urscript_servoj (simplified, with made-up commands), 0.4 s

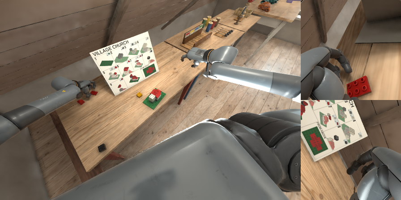R joints -55 84 30 123 38 -14 17, 498 -478 199, 46 -27 -85, 83 47 31, 36, tips 17 10 123, 27 82 125, 6 43 75, -13 41 66. L joints 61 50 -82 79 60 -31 31, 695 162 20, 1 -1 -100, -89 45 -1, 29, tips 17 -15 108, 27 -78 109, 6 -43 75, -13 -40 66. Torso joints 601. Camera 113 -30 602, 49 -23 -84, -43 -90 0
right: servoj([-0.9587, 1.4650, 0.5280, 2.1450, 0.6702, -0.2416, 0.2898])
right: rq_move(159)
right: set_thumb([0.017, 0.010, 0.123])
right: set_index([0.027, 0.082, 0.125])
right: set_middle([0.006, 0.043, 0.075])
right: set_ring([-0.013, 0.041, 0.066])
left: servoj([1.0677, 0.8688, -1.4268, 1.3873, 1.0480, -0.5437, 0.5414])
left: rq_move(178)
left: set_thumb([0.017, -0.015, 0.108])
left: set_index([0.027, -0.078, 0.109])
left: set_middle([0.006, -0.043, 0.075])
left: set_ring([-0.013, -0.040, 0.066])
set_torso([0.601])

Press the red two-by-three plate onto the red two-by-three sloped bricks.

right: servoj([-0.9595, 1.4646, 0.5288, 2.1455, 0.6702, -0.2416, 0.2895])
right: set_thumb([0.016, 0.010, 0.123])
right: set_index([0.026, 0.082, 0.125])
right: set_middle([0.006, 0.044, 0.075])
right: set_ring([-0.013, 0.040, 0.066])
left: servoj([1.0475, 0.8332, -1.4294, 1.3434, 1.0232, -0.5262, 0.5521])
left: rq_move(205)
left: set_thumb([0.017, -0.021, 0.108])
left: set_index([0.026, -0.069, 0.109])
left: set_ring([-0.013, -0.040, 0.067])
